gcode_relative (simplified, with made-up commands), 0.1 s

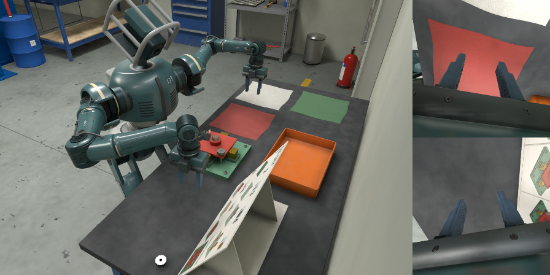R 493 -139 125, 0 0 -100, 91 42 0, 50. L 182 506 112, 3 -8 -100, 94 34 0, 50. Base. Camera 1071 -571 819, -61 53 -58, 66 75 -1

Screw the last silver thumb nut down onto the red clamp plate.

T1 G91 G1 X9.7 Y-19.0 Z-2.6 A-0.2 B0.1 C3.6 S49.8
